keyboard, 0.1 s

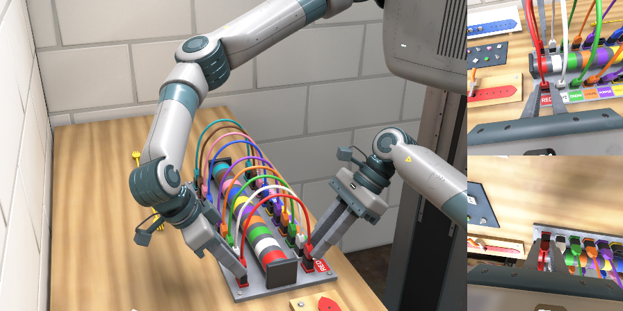R 1 650 774, 53 83 16, -29 1 96, 23. L 160 647 823, -59 79 -18, -29 0 96, 23. Base. Camera 710, 0 46 89, 100 1 0

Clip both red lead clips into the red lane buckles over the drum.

R> f2 x23 L> f2 x23
